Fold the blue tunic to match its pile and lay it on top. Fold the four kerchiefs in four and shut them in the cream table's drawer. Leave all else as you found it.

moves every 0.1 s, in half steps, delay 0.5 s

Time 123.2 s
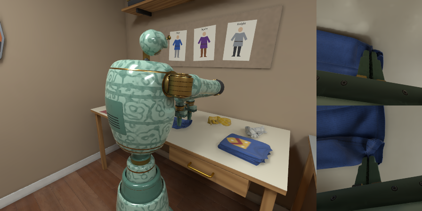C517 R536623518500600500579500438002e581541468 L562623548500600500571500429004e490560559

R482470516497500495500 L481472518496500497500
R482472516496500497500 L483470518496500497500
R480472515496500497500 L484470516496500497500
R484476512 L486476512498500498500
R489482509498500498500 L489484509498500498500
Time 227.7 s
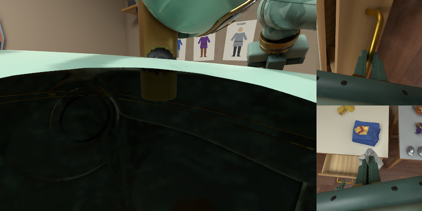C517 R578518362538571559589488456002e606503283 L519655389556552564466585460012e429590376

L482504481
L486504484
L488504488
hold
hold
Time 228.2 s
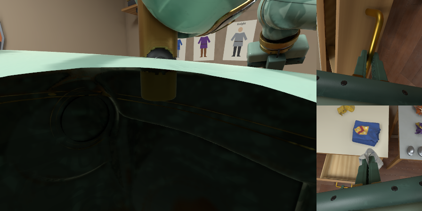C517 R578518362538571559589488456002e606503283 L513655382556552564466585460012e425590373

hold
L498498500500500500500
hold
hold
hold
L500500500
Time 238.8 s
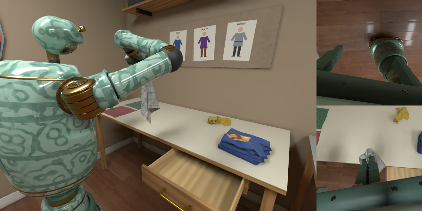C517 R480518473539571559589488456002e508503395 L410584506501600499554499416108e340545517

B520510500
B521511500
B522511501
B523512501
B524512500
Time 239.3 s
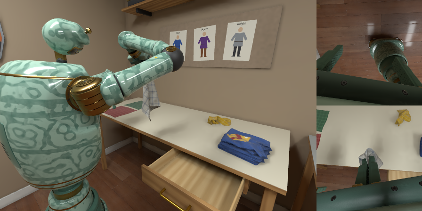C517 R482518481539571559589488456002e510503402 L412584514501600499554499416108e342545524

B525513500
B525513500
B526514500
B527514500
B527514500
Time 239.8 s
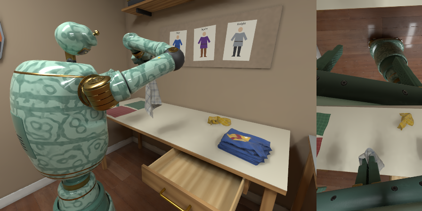C517 R485518496539571559589488456002e514503418 L416584528501600499555499416108e346545540

B528514500
B528514500
B528515500
B528515501
B528515501
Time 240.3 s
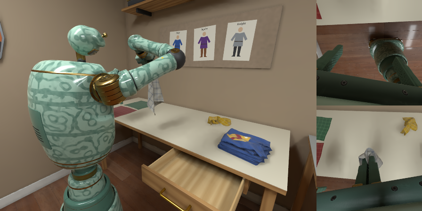C517 R488518510539571559589488456002e517503431 L419584542501600499555499416108e349545553

B528514500
B527514500
B526514500
B526514500
B526513500
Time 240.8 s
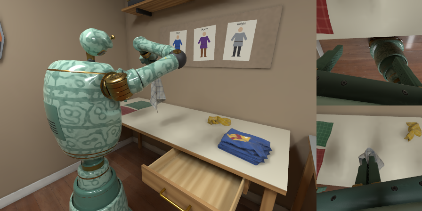C517 R493518529538571559589488457002e522503451 L423584561501600499555499416108e353545573

B525513500
B524512500
B523512500
B522511500
B521511500
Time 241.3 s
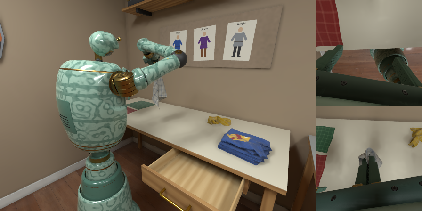C517 R496518543538571559589488456002e525503464 L427584575501600499555499416108e357545586

B519510501
B518510501
B517509500
B515508500
B514507500
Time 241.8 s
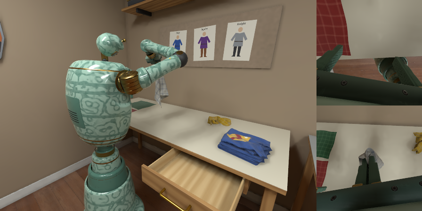C517 R500518558538571559589488456002e529503478 L431584590501600499555499416108e360545600

B512506500
B510505500
B509505500
B507504500
B505503500
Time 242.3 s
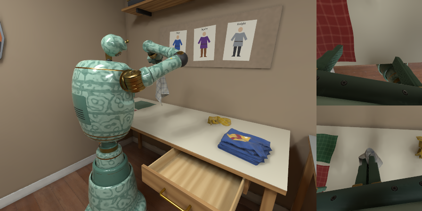C517 R502518569538571559589488457002e531503489 L433584601501600499555499416108e363545611

B504502500
hold
hold
hold
hold
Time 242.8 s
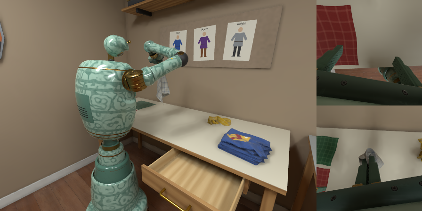C517 R504518575538571559589488457002e533503496 L434584607501600499555499416108e364545617

hold
hold
L504500499501504496500
L510500497499510490500
L519500495498516484500
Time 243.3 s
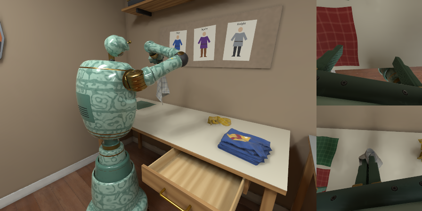C517 R504518575538571559589488457002e533503496 L435584607501600499555499416108e364545618

L525500493499520480500
L525500493499522480500
L525500493497522479500
L525500493497522477500
L525500493499522478500
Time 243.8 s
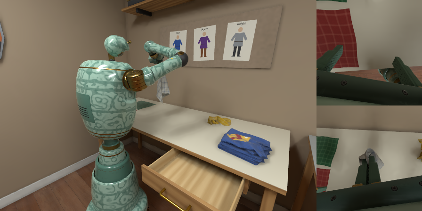C517 R504518575538571559589488457002e533503496 L436584607504600499552497414108e364547617

L525500493499522478500
L525500491497522477500
L525500491497522477500e498536486
L525498493499520478497e502536484
L525498493499520480500
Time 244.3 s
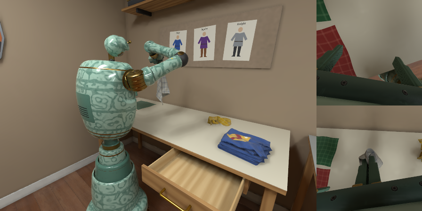C517 R504518576538571559589488457002e533503496 L443584606525597493529486405108e362555615

L523498491497522479500
L523500491497522477500
L523500491499522478500
L523498491499522478500
L523498491497520477500
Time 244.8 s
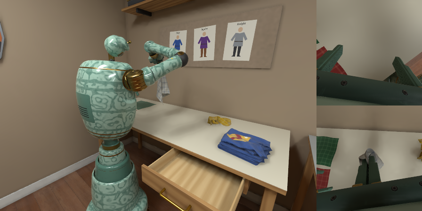C517 R504518576538571559589488457002e533503496 L450584604540590485508481402106e361563612

L523498491497520479497
L523498491499522480500
L523498491499522478500
L521496491497520477500
L521496491497520479500e523528483
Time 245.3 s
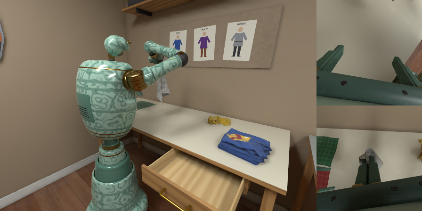C517 R504518576538571559589488457002e533503496 L457584602553580473482480404105e362571608

L522498489499522480500
L522498489499522478500
L519498491499520480500
L515498492498516484500
L511496495498512488500
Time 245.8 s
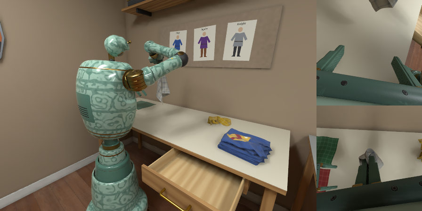C517 R504518575538571559589488457002e533503496 L463584599562568459459483410102e366578604

L506498497499506494500
L502500498500502498500
hold
hold
R500496500 L504496501501500494496
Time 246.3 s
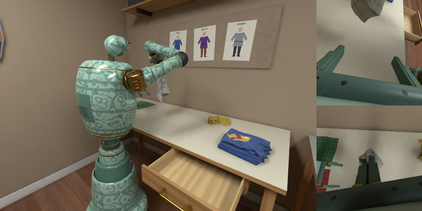C517 R504518576538571559589488457002e533503496 L469583597564554445439492421102e374583600

R500494500 L508492501502500486492
R498490498 L514488500505500478500
R498488498 L518486501506500473495
R498486498 L520486499504500470500
R500486500 L520486501504498470496
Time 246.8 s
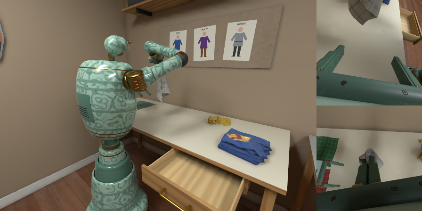C517 R504518576538571559589488457002e533503496 L470583597564553444437493422102e374583600

R500488500 L520484501506498471500
R498488498 L520484501506500469496
R498486498 L518484499504500470500e527524463
R500486498 L518484499504500470496
R500486498 L520484501506500469500
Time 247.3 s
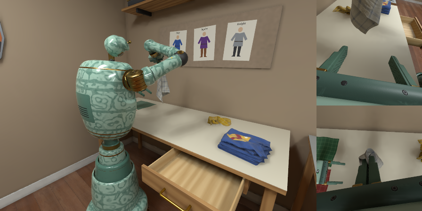C517 R504516575538571559589488457002e532501496 L474580597573540445437509423089e377589594

R500486500 L518486501506500471495
R498488500 L518486501504500470500
R498488500 L518484501504500470496
R500486498 L516484498504500470500
R500486498 L516484498504498470496
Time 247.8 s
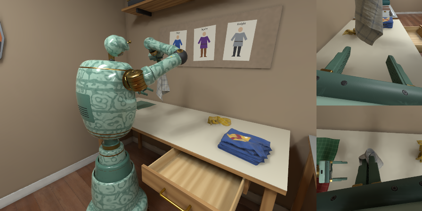C517 R504512575538571559589488457002e531499496 L479576597582521447443530424077e383595585

R498486500 L516484498506498471500
R498486500 L516484500506500471495
R498488500 L516482500504500470500
R498488500 L516482498504500468496
R500486498 L516484498506500471500
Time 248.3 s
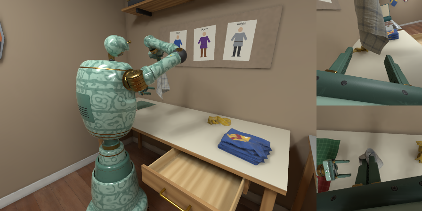C517 R504509575538571559589488457002e530497496 L485572597584497447455550426064e392599577

R500486498 L516484500506500471496
R498488498 L514484500504500470500
R498488500 L514486500504500470495
R500486500 L514486498504500470500
R500486500 L512486498504500470500
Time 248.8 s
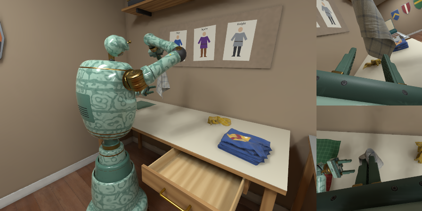C517 R504506576538571559589488457002e529495496 L489568597581477446470563429055e400599573

R498488498 L510486499505500477500
R498492498 L508490499504500484500
L502494498501500492500
L500498500500498498497
L500500500500498500497
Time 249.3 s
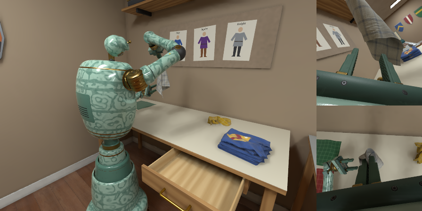C517 R504502575538571559589488457002e528493495 L494563597570456444492573432046e411594572

hold
hold
hold
L500496498494504499500
L505492495490508501500
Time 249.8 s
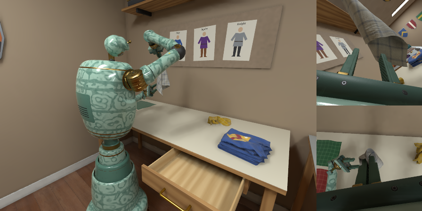C517 R504501575538571559589488457002e528492495 L495562598565450443500575434043e414592572

L509488493484510502500
L511486491478512501500
L512484490476514499500
L512484490476514499500
L514484490476514501500
L514482488480512501500
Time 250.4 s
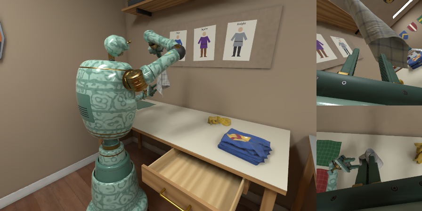C517 R504501575538571559589488457002e528492495 L496561597563447444497571430043e415592572

L516478486488506500500
L519474482
L521472479
L521472479500500500500
L518476484
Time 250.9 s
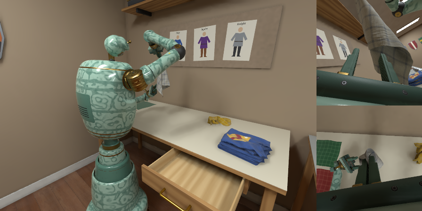C517 R504501575538571559589488457002e528492495 L499557595557436449488555417043e418591570

L514482490
L507490493
L501498496
hold
hold
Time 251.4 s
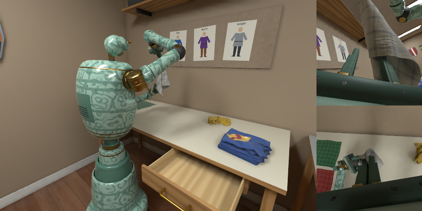C517 R504501575538571559589488457002e528492495 L505550590556433451486550415043e422589566

hold
hold
hold
hold
hold
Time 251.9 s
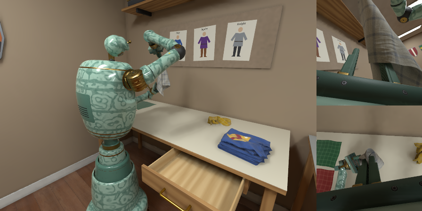C517 R504501575538571559589488457002e528492495 L507548588556433451486550415043e424589565

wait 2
L500494498500500500491
L502492498500500500479
L503492496
L500494498
L500496498
hold
L500498500500500500488
hold
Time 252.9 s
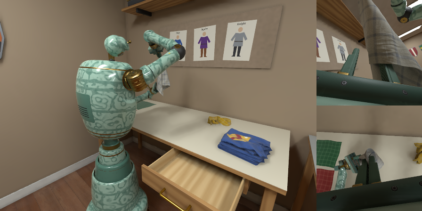C517 R504501575538571559589488457002e528492495 L507547588556433451486550415043e424588565

L498500500
hold
hold
L498498498500500500495
L500498498500500500495
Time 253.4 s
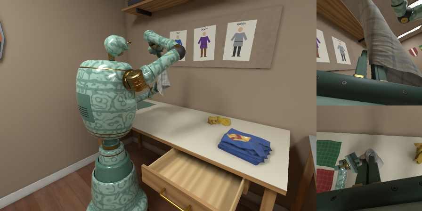C517 R504501575538571559589488457002e528492495 L507547588556433451486550415009e424588565

hold
hold
L498500500
hold
hold
